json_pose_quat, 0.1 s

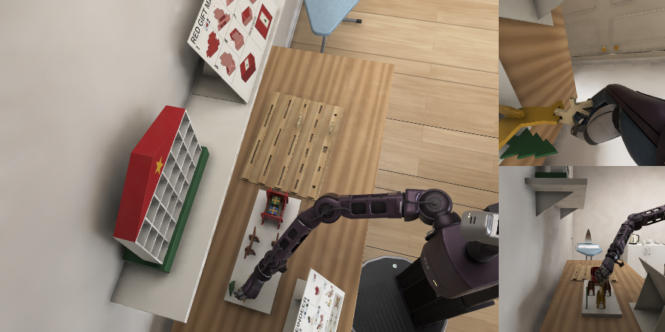R 695 -153 177, 61 -25 -75, 45 89 6, 1, tips 12 33 104, 19 47 106, 3 46 105, -10 58 103, -23 59 92. Base. Camera 613 135 1794, -4 -43 -90, -96 26 -8
{"arm": {"position": [0.695, -0.153, 0.177], "rotation": [0.350, 0.225, 0.908, -0.053], "gripper": 0.001, "thumb": [0.012, 0.033, 0.104], "index": [0.019, 0.047, 0.106], "middle": [0.003, 0.046, 0.105], "ring": [-0.010, 0.058, 0.103], "little": [-0.023, 0.059, 0.092]}, "base": [0.000, 0.000, 0.000]}

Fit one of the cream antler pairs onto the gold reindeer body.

{"arm": {"position": [0.696, -0.153, 0.174], "gripper": 0.000, "thumb": [0.013, 0.045, 0.100], "index": [0.018, 0.040, 0.104], "middle": [0.003, 0.042, 0.102], "ring": [-0.010, 0.059, 0.103], "little": [-0.023, 0.060, 0.092]}}
